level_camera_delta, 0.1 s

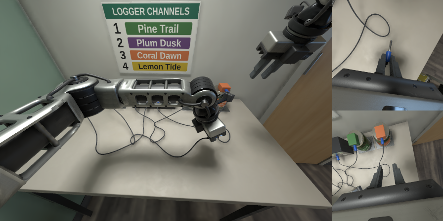R 310 136 361, 2 92 40, 100 0 -5, 28. L 165 328 256, 38 92 9, 23 0 -97, 13. Base. Camera 1230, 0 63 78, 100 0 0

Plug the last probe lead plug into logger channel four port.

L479498523500482501487 B500500500
